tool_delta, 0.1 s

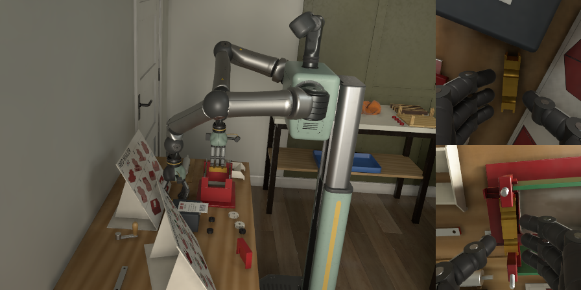R 42 782 1880, 1 100 4, -3 5 -100, 27, tips 0 -23 145, 23 21 146, 0 22 147, -23 21 147. L -131 858 1646, 4 100 1, -97 4 -25, 30, tips 0 25 145, 23 -22 146, 0 -23 146, -23 -23 146. Base. Camera 909, 2 35 94, 100 -6 0

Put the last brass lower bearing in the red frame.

R500500500500500500499t500501500i500501500m500500500r500500500 L500500504500500500501t500500500i500500500m500499500r500500500 B500500500
